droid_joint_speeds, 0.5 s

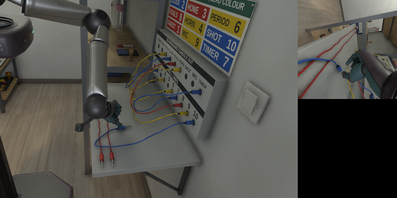R joints -10 105 -52 92 -49 -103 -33, 476 -88 46, 63 13 -77, -20 98 0, 13, tips 15 27 124, 15 67 125, 7 43 74, -10 40 66, -22 39 59. Torso joints 941. Base. Camera 350 -807 607, 28 81 -51, 96 -25 13

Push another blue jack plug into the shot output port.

[0.02, 0.04, 0.04, -0.12, 0.02, 0.08, 0.03, 0.87, 0.000, 0.000, 0.000, 0.000, 0.000, 0.000, 0.000, 0.000, 0.000, 0.000, 0.000, 0.000, 0.000, 0.000, 0.000, 0.000, 0.000, 0.000, 0.000]
